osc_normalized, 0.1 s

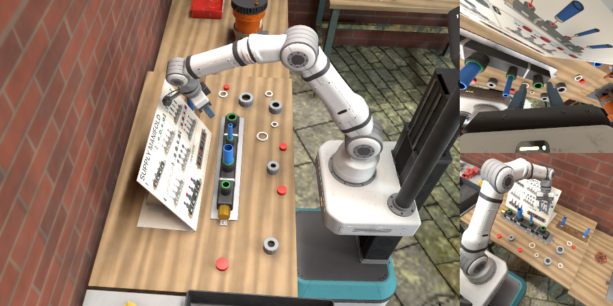R 565 -132 177, -36 -20 -91, 49 -87 0, 41. Base. Camera 476 941 1276, 1 -63 -78, -100 -2 1

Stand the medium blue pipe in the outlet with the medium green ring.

[0.036, -0.074, -0.012, 0.019, -0.046, -0.065, 0.25, 0.000, 0.000, 0.000]
